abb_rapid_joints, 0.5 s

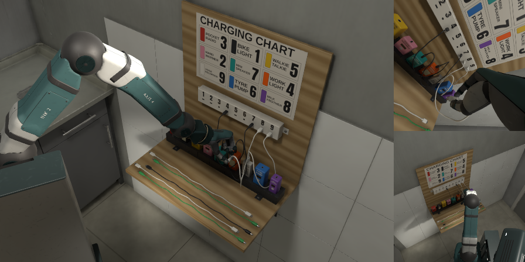R joints 95 36 111 -16 -31, 1 -602 1063, -33 -23 -91, 32 -94 12, 2, tips 15 34 124, 16 56 126, 7 45 63. Torso joints 784. Base. Camera -778 -164 1989, 68 -29 -67, -39 -92 0
MoveAbsJ [95.2,35.6,111.2,-15.7,-30.7], vmax, fine, tool0;
g_MoveTo 1.7;
Set_thumb [15.2,33.9,123.8];
Set_index [16.2,56.3,125.6];
Set_middle [6.7,44.9,62.6];
Set_torso [784.3];
Set_base [0.0,0.0,0.0];

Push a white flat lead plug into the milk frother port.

g_MoveTo 0.0;
Set_thumb [16.1,44.7,120.4];
Set_index [18.0,45.3,121.6];
Set_middle [6.7,44.9,62.5];
Set_base [91.7,-8.2,-10.6];
